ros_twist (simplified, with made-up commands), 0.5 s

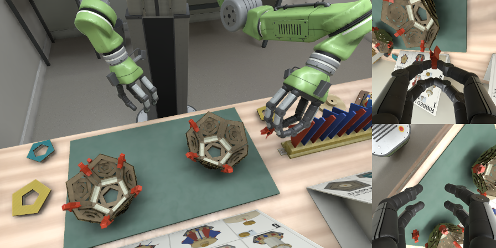R 414 -38 120, 22 30 -93, 53 76 37, 39, tips 18 -27 147, 18 27 146, -18 27 146, -18 -27 146. L 580 305 197, 45 -44 -77, 15 89 -42, 3, tips 19 10 145, 18 -9 146, -18 -5 145, -18 5 145. Base. Camera 858 63 609, -59 4 -80, 6 100 1

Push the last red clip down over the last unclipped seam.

right_twist: {linear: {x: 0.063, y: -0.201, z: -0.064}, angular: {x: -0.59, y: -0.31, z: -0.10}}
right_gripper: {position: 0.038}
right_thumb: {thumb_x: 0.000, thumb_y: 0.000, thumb_z: 0.000}
right_index: {index_x: 0.000, index_y: 0.000, index_z: 0.000}
right_middle: {middle_x: 0.000, middle_y: 0.000, middle_z: 0.000}
right_ring: {ring_x: 0.000, ring_y: 0.000, ring_z: 0.000}
left_twist: {linear: {x: -0.031, y: -0.022, z: -0.113}, angular: {x: -0.17, y: 0.07, z: 0.06}}
left_gripper: {position: 0.000}
left_thumb: {thumb_x: 0.000, thumb_y: 0.000, thumb_z: 0.000}
left_index: {index_x: 0.000, index_y: 0.000, index_z: 0.000}
left_middle: {middle_x: 0.000, middle_y: 0.000, middle_z: 0.000}
left_ring: {ring_x: 0.000, ring_y: 0.000, ring_z: 0.000}
cmd_vel: {linear: {x: 0.000, y: 0.000}, angular: {z: 0.000}}
